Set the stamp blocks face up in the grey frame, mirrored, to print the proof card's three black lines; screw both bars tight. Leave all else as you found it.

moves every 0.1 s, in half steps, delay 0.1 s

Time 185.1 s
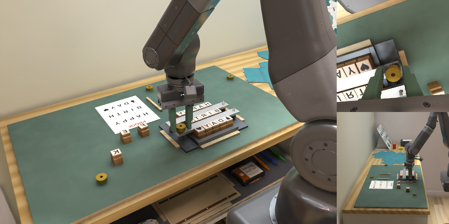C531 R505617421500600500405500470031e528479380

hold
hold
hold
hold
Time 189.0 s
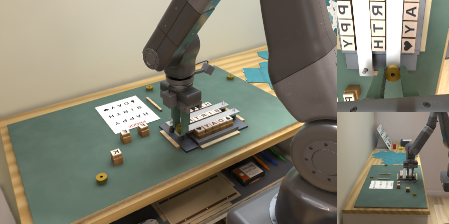C531 R504617421500600501560500420023e527479380

R502498499500596500500
R502498499500598500500
R502498499500600500500
R502498499500592500500
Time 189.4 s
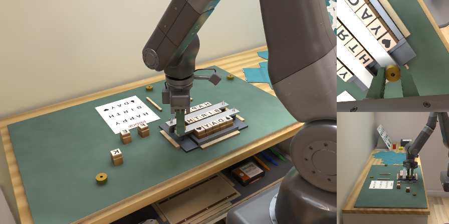C531 R504617421500600500487500401023e527479380

R502498499500558500500
hold
hold
hold
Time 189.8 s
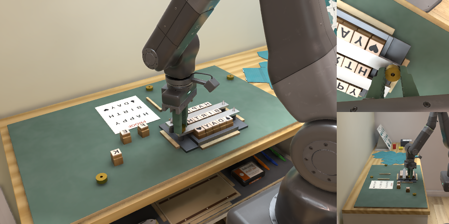C531 R504617421501600500454500411023e527479380

R502498499500500500510
R502498499500500500508
hold
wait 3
R502500499500476500500
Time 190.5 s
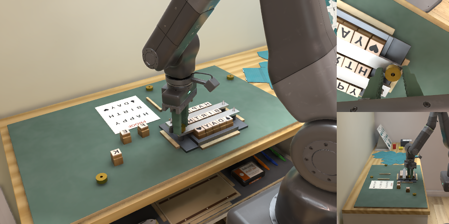C531 R504617421501600500454500411031e527479380

R502500499500434500500
R502500499500406500500
R502498499500398500500
R502498499498396501500
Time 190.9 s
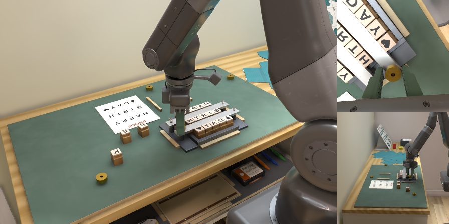C531 R505617421501600500504500400031e527479380

R501500497498396501500
R502500499500398500500
R502498499501396502500
R502498499500396500500
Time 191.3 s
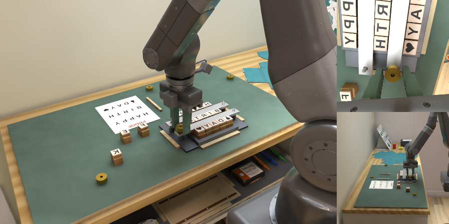C531 R505617421500600500573500432031e527479380

R502500499500396500500
R499500498500396500500
R502498499500396500500
R502498499500396500500
